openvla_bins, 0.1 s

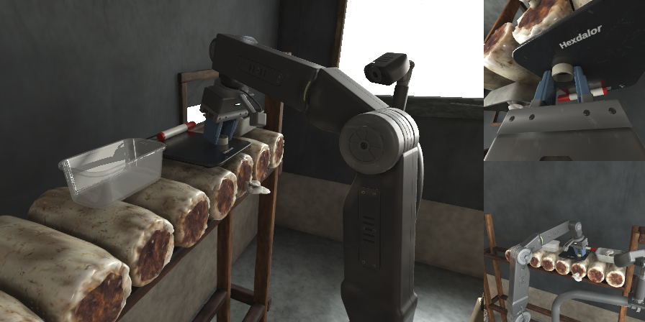R -52 -59 724, -27 80 53, -66 24 -71, 33. Camera 342, 3 -94 -35

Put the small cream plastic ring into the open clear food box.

128 128 128 128 128 128 82
